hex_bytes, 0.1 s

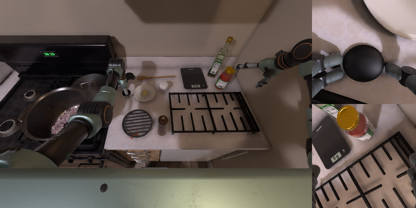R 466 431 445, -9 89 45, 82 32 -47, 126, tips 0 -75 146, 12 74 147, -12 74 147. L -209 661 521, 0 100 0, 37 0 -93, 57, tips 0 38 135, 12 -37 136, -12 -37 136. Base. Head 0 57. Camera 1582, 0 84 54, 100 0 0

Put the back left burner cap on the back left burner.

8027FE8048008008000008008008008008008008008008008008008008008008009A38007DA7E88007D98408007D9840800800800800800
